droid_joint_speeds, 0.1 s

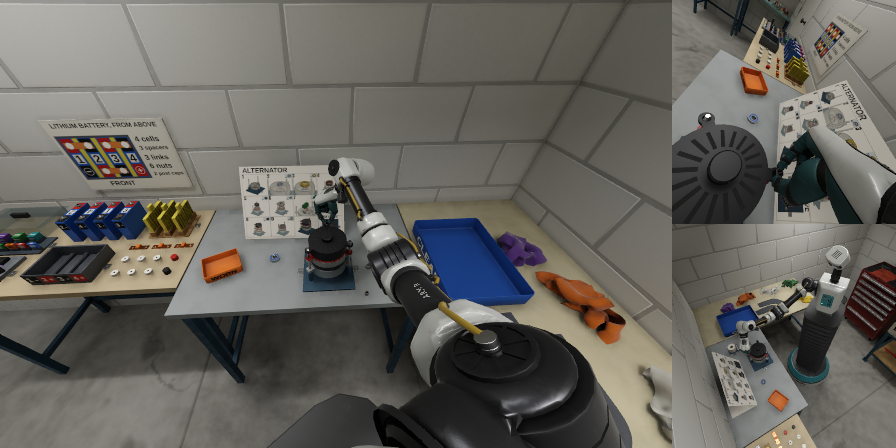R joints 46 29 61 48 -84 -46, 594 -415 183, -1 -1 -100, 83 56 -1, 2, tips 16 34 124, 17 57 125, 6 44 65, -9 41 58, -21 40 52. Torso joints 443. Base. Head -37 41. Camera 60 -56 733, 60 -45 -66, -60 -80 0

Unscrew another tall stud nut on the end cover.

[-0.53, -0.13, 0.82, -0.96, 0.39, 1.92, 0.97, -0.002, -0.036, 0.006, -0.002, 0.039, 0.005, 0.000, 0.000, 0.000, 0.000, 0.000, 0.000, 0.000, 0.000, 0.000, 0.000, 0.000, 0.000, 0.00, 0.00, 0.00]
